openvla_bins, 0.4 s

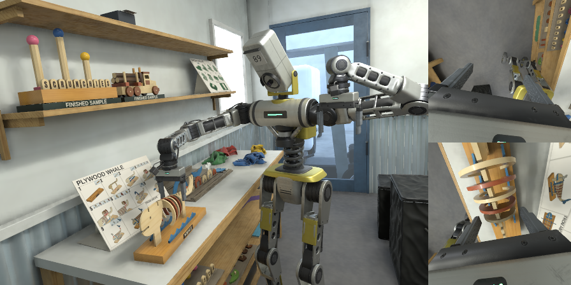R -164 218 1143, 10 98 18, -94 3 35, 85. L 414 -42 949, 9 98 18, -72 -6 69, 110. Base. Camera 553, -9 -98 -18

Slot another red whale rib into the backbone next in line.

125 84 170 131 161 135 184 128 128 128 128 128 128 255 128 128 128
